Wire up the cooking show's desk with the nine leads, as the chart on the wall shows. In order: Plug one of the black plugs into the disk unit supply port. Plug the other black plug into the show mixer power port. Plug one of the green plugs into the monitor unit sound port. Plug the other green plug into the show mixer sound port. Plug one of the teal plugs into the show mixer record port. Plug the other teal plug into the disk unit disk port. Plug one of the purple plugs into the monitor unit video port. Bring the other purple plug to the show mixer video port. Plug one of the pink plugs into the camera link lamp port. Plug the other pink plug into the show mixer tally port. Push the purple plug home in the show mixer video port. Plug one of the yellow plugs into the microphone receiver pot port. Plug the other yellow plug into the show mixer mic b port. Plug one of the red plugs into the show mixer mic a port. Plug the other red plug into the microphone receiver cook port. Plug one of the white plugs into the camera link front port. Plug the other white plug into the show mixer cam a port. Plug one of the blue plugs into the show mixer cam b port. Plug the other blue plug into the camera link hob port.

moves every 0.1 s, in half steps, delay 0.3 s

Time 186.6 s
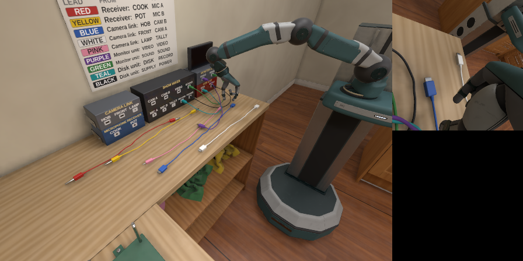C538 R540618471490598486599510500019t515523624i515571625m506543574e598536454

B475500499
B486500500
hold
hold
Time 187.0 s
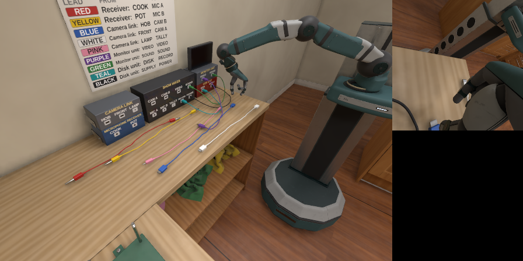C538 R553618485490598486599510500019t515523624i515571625m506543574e611535469

hold
hold
hold
R493500492493484509500i500501500
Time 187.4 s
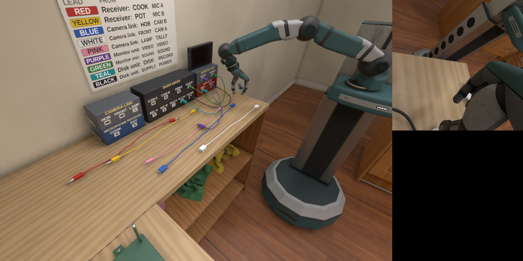C538 R554618486490598486599510500019t515523624i515571625m506543574e614535472

R485502482484464519500
R477502475479446528500
R470502469477434535500
R467500466480428536500i500499500
